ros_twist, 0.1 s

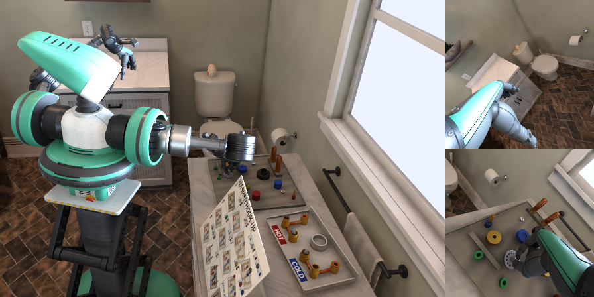R 420 -416 844, 0 0 -100, 66 -75 0, 1, tips 15 35 124, 16 59 125, 6 44 70, -10 40 61, -21 39 55. L 489 83 1238, 0 0 -100, -100 0 0, 96, tips 15 12 123, 21 -106 124, 4 -106 125, -13 -107 122, -28 -104 102. Base. Camera -918 -646 1884, 81 16 -56, 22 -97 4

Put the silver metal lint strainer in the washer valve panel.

right_twist: {linear: {x: -0.006, y: -0.013, z: 0.016}, angular: {x: 0.00, y: 0.00, z: 0.00}}
right_gripper: {position: 0.000}
right_thumb: {thumb_x: 0.000, thumb_y: 0.000, thumb_z: 0.000}
right_index: {index_x: 0.000, index_y: 0.000, index_z: 0.000}
right_middle: {middle_x: 0.000, middle_y: 0.001, middle_z: -0.010}
right_ring: {ring_x: 0.001, ring_y: -0.001, ring_z: -0.010}
right_little: {little_x: -0.006, little_y: 0.001, little_z: -0.013}
left_twist: {linear: {x: 0.000, y: 0.000, z: 0.000}, angular: {x: 0.00, y: 0.00, z: 0.00}}
left_gripper: {position: 0.096}
left_thumb: {thumb_x: 0.000, thumb_y: 0.000, thumb_z: 0.000}
left_index: {index_x: 0.000, index_y: 0.000, index_z: 0.000}
left_middle: {middle_x: 0.000, middle_y: 0.000, middle_z: 0.000}
left_ring: {ring_x: 0.000, ring_y: 0.000, ring_z: 0.000}
left_little: {little_x: 0.000, little_y: 0.000, little_z: 0.000}
cmd_vel: {linear: {x: 0.000, y: 0.000}, angular: {z: 0.00}}
